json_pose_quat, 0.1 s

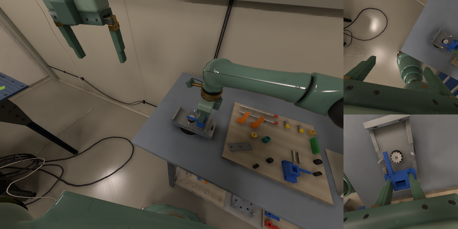R 500 -55 97, 0 -1 -100, 97 -26 0, 36. L 444 259 358, 0 0 -100, 0 -100 0, 110. Base. Camera 161 15 515, 61 12 -78, 19 -98 0
{"right": {"position": [0.500, -0.055, 0.097], "rotation": [0.003, 0.794, 0.608, 0.000], "gripper": 0.036}, "left": {"position": [0.444, 0.259, 0.358], "rotation": [0.000, 1.000, 0.000, 0.001], "gripper": 0.110}, "base": [0.000, 0.000, 0.000]}

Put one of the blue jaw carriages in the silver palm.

{"right": {"position": [0.500, -0.055, 0.096], "rotation": [0.006, 0.794, 0.608, 0.001], "gripper": 0.000}}
